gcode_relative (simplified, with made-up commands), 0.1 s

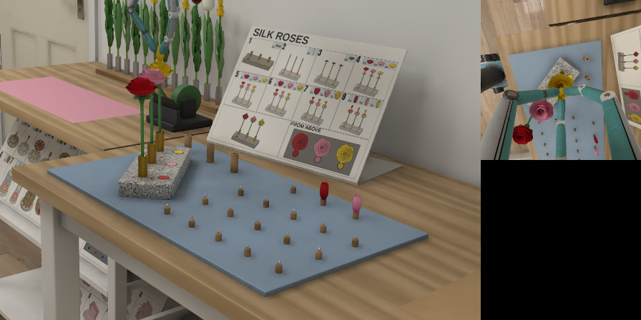R 590 23 256, 0 0 -100, 77 -63 0, 8, tips 0 -9 198, 9 6 199, -10 6 199. Base. Camera -320 -1257 515, 64 71 -30, 76 -65 5

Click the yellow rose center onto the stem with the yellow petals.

G91 G1 X0.2 Y0.0 Z-3.4 A0.0 B0.0 C0.0 S14.9
